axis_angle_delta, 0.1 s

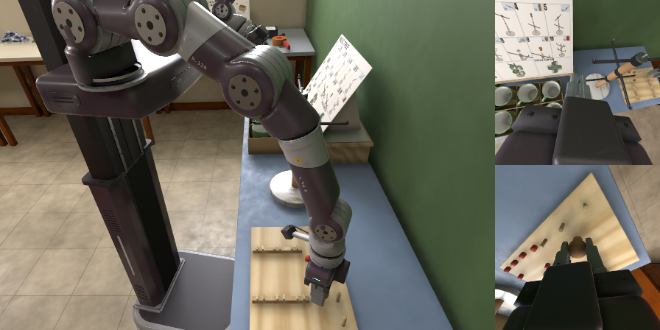R 491 -283 53, 2 0 -100, -30 -95 -1, 32. L 312 285 369, 77 -9 -63, -11 -99 0, 4. Base. Camera 446 -699 686, -20 79 -58, 97 22 -4

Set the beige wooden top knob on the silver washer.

right position: 0.0 1.1 2.7; rotation: 0.03 0.18 0.98 8.0; gripper: 1.8
left position: 0.0 0.0 0.0; rotation: -0.96 -0.29 -0.03 0.1; gripper: 0.7
base: 0.0 0.0 0.0
